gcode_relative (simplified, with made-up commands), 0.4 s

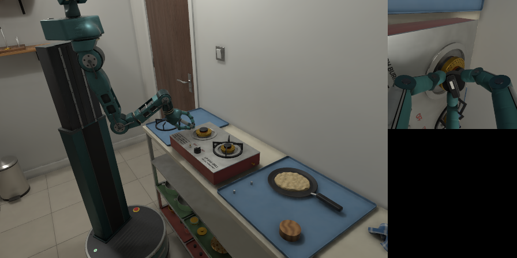R 383 310 141, 54 56 -63, 65 21 73, 28, tips 0 -20 151, 20 12 151, -20 11 151. Base. Camera 1087 -794 789, -47 76 -46, 87 50 -7

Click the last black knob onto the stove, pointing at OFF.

G91 G1 X18.2 Y-35.0 Z-2.1 A5.3 B18.4 C-20.4 S23.7
